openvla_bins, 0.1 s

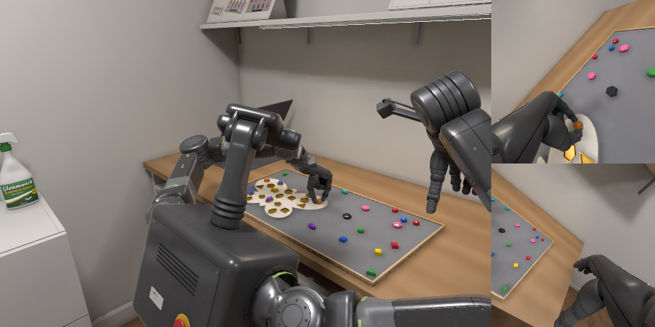R 369 60 663, 6 93 36, 77 -27 58, 96, tips 15 -12 123, 21 106 124, 4 106 125, -13 107 122, -28 104 102. L 234 110 1141, 6 93 36, -91 20 -36, 6, tips 15 -30 124, 16 -58 126, 7 -44 64, -10 -42 58, -21 -41 53. Base. Camera 561, -6 -93 -36

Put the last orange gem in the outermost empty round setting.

128 128 128 128 128 128 255 128 128 128 128 128 128 128 128 128 128 128 128 128 128 128 128 127 128 128 128 128 10 128 133 130 127 121 130 128 128 128 128 128 128 128 128 128 128 128 128
